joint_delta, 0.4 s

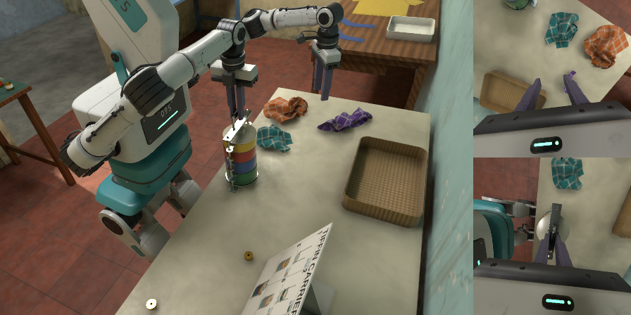R joints 132 -10 -92 76 -48 91 -7, 318 128 272, 1 0 -100, 100 3 1, 15. L joints 125 50 -110 70 108 -104 -125, 510 393 247, 0 0 -100, -59 81 0, 60. Torso joints 285. Base. Camera 737 -621 855, -38 65 -66, 89 45 -6

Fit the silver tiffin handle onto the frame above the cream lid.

R492501494514494488505485 B500500500
